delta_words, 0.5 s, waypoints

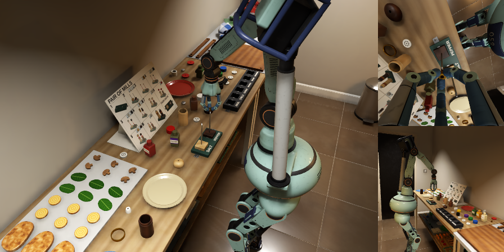R 93 903 1264, 0 100 0, 14 0 -99, 9, tips 0 -10 146, 11 7 145, -13 8 146. Base. Camera 1088, -1 63 78, 100 1 0

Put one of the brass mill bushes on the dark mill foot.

R right 3 down 9 away 3 tipaway 0 close 9t500512494i486493491m517490491 B500500500
